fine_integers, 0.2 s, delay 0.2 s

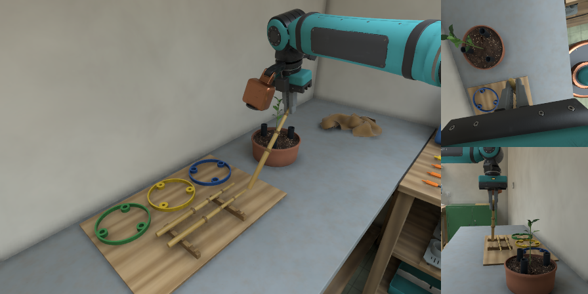R 537 -444 272, -8 -19 -98, -92 38 0, 7. Base. Camera 433 347 590, 33 -80 -50, -93 -37 -3
53664,-44428,27231,16466,-24645,1720,710,0,0,0

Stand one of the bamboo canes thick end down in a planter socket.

51735,-52310,34706,14710,-21817,4319,0,1,-3,0
